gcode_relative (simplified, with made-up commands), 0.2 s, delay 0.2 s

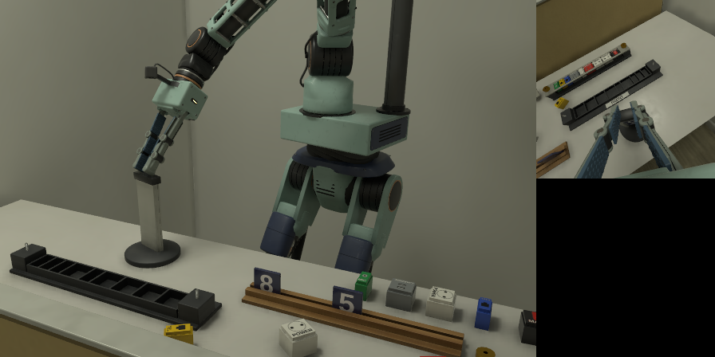R 543 -96 211, 61 -2 -79, -6 -100 -2, 24. Base. Camera 1156 740 515, -73 -61 -32, -64 77 0

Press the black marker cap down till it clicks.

G91 G1 X-7.9 Y0.8 Z29.9 A0.2 B-0.1 C0.0 S23.6
M100 (base) 0.4 0.0 0.0
